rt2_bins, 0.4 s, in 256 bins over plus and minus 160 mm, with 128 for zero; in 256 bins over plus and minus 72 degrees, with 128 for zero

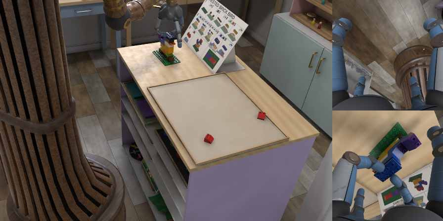R 710 -192 923, 0 0 -100, 82 -58 0, 25, tips 0 -23 163, 116 0 177, 0 22 162, -116 0 177. L 429 493 640, 0 0 -100, 85 -53 0, 195, tips 0 110 179, 110 0 179, 0 -110 179, -110 0 179. Base. Camera -848 -930 1787, 71 33 -62, 46 -89 5

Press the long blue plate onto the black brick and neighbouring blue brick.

0 129 127 126 128 128 128 242 128 128 128 128 128 128 128 128 128 128 128 128 128 128 128 128 128 128 0 128 128 128 128 128 128 128 128 128 128 128 128 128 128 128
